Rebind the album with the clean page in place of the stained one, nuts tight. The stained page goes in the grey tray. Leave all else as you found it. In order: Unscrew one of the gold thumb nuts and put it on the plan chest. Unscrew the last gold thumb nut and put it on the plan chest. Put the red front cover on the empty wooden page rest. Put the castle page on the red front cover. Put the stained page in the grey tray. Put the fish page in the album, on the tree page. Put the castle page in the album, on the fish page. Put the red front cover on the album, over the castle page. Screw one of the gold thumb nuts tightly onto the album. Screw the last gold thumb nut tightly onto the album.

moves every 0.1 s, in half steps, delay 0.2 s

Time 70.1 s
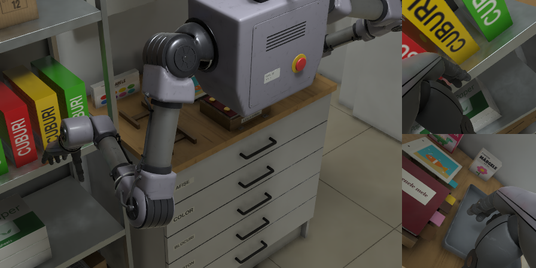C536 R577768715500600500436500577096t515488623i526605624m505606625r484606622l460602603e644678648 L408768583500600500564500423096t515512623i526395624m505394625r484394622l460398603e472729500

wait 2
Rr501490501l500498501
Rr504458494l505476507
Rr505437467l511447495
Rr503451447l512441467
Rr501480455l507464454
Rr500498478l501491467
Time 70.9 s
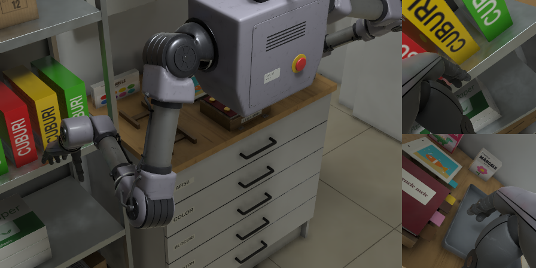C536 R577768715500600500436500577096t515488623i526605624m505606625r489548601l469559605e644678648 L408768583500600500564500423096t515512623i526395624m505394625r484394622l460398603e472729500

Rr500500493l499502486
Rl500501494
R500494500e500494500 L500494500
R500480500e500480500 L500480500e500480500
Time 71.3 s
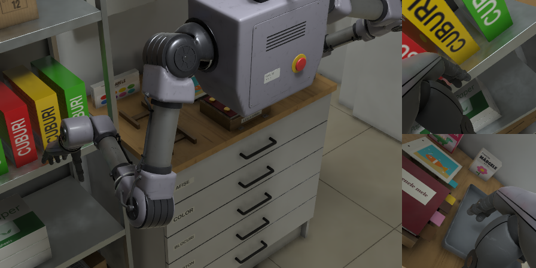C536 R577768715500600500436500577096t515488623i526605624m505606625r489540567l473538563e644678648 L408768583500600500564500423096t515512623i526395624m505394625r484394622l460398603e472729500

R500466500e500466500 L500466500e500466500
R500460500e500458500 L500460500e500460500
R502464500e500464498 L500466500e502462502
R502478500e500480498 L500480500e502476502
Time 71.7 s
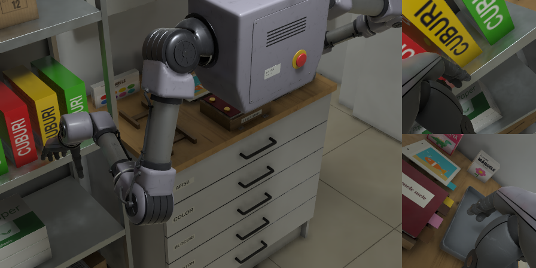C536 R577764715500600500436500577096t515488623i526605624m505606625r489540566l473538560e644674648 L408764583500600500563500423096t515512623i526395624m505394625r484394622l460398603e472725500

R500492500
hold
L500498500
hold
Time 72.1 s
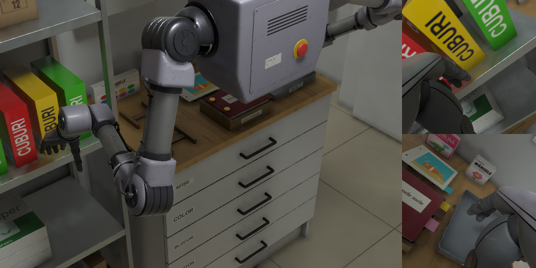C536 R577759715500600500437500577096t515488623i526605624m505606625r489540566l473538560e644669648 L408759583500600500564500423096t515512623i526395624m505394625r484394622l460398603e472720500

hold
B499499503
B495495511
B489489524
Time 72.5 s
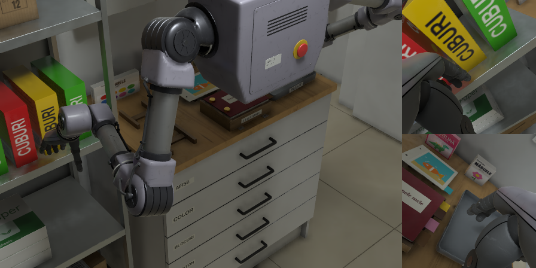C536 R577759715500600500436500577096t515488623i526605624m505606625r489540566l473538560e644669648 L408759583500600500564500423096t515512623i526395624m505394625r484394622l460398603e472720500

B484484536
B480479547
B476475556
B473471564
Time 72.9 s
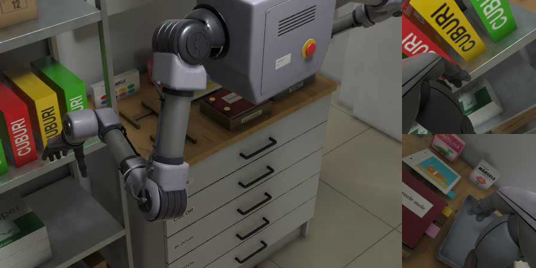C536 R572759718500600500430500572096t515488623i526605624m505606625r489540566l473538560e644669658 L414759571500600500570500428096t515512623i526395624m505394625r484394622l460398603e489720493

B470468571
B469466574
B468465577
B469465575
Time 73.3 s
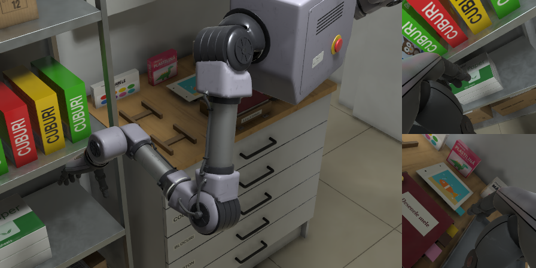C536 R558759721500600500417500556096t515488623i526605624m505606625r489540566l473538560e640669678 L433759546500600500583500444096t515512623i526395624m505394625r484394622l460398603e523720484

B470467572
B471469568
B474472562
B477475555
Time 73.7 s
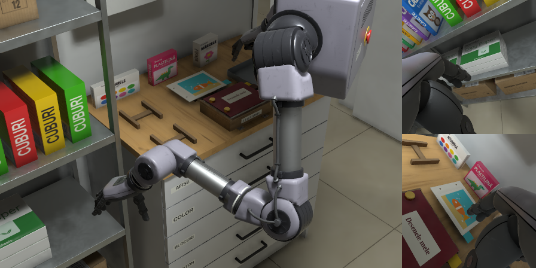C536 R544759722500600500408500538096t515488623i526605624m505606625r489540566l473538560e634669694 L456759526500600500592500461096t515512623i526395624m505394625r484394622l460398603e552720483

B482481544
B486486533
B491491520
hold
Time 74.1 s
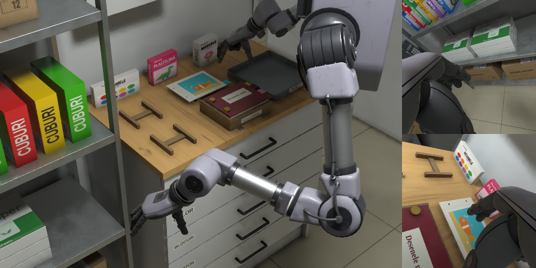C536 R532759721500600500402500521096t515488623i526605624m505606625r489540566l473538560e625669710 L481759512500600500598500479096t515512623i526395624m505394625r484394622l460398603e584720487

hold
hold
hold
hold
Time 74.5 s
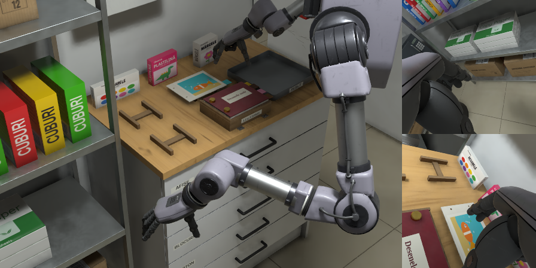C536 R530759721500600500402500519096t515488623i526605624m505606625r489540566l473538560e624669711 L484759511500600500598500481096t515512623i526395624m505394625r484394622l460398603e587720488

hold
R490502490500528500500t500503501i500497501m500497500
R482506479500556500500t500507501i499493501m500493500
R476508468500564500500t500509501i499491501m500490500
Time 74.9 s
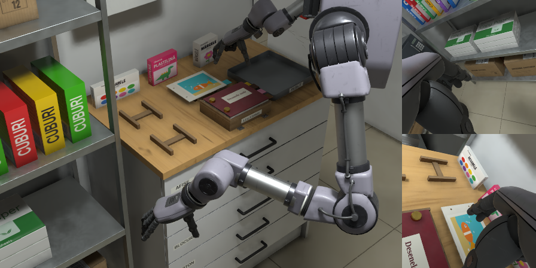C536 R529759721500600500404500527096t515488623i526605625m505606625r489540566l473538560e626674708 L484759511500600500598500481096t515512623i526395624m505394625r484394622l460398603e586720488

R475504474502564500500t500510500i499490500m500489500
R475504474500566500500t500510500i499491500m500490500
R476506472500566500500t500511500i499490500m500490500
R476506472502566500500t500511500i499490500m500490500
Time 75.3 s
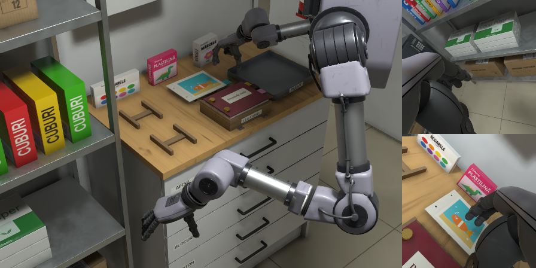C536 R524760715500600500428500569076t515501624i525592626m505592625r489540566l473538560e624706686 L484759511500600500598500481096t515512623i526395624m505394625r484394622l460398603e586720488

R475506472502566500500t500511500i499490500m500489500
R475506472500566500500t500511500i499490500m500489500
R475506472500566500500t500510500i499490500m500489500
R476506472502566498500t500510500i499495500m500493500
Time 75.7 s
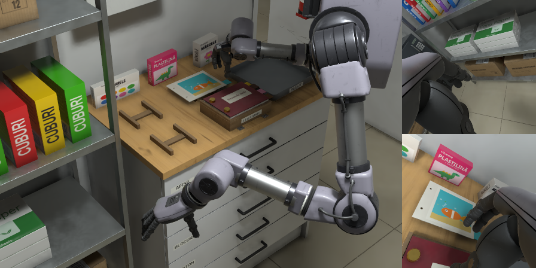C536 R519762709499600500469500595049t515515624i523579626m505579625r489540566l473538560e606724663 L484759511500600500598500481096t515512623i526395624m505394625r484394622l460398603e586720488

R476506472502568498500t500502500i499494500m500495500
R475506474500568500500t500503500m500496500
R477504476500562500500t500502499i500497499m500498499
R485502484502538498500t501515497i499492498m500493498r500501498l500500498
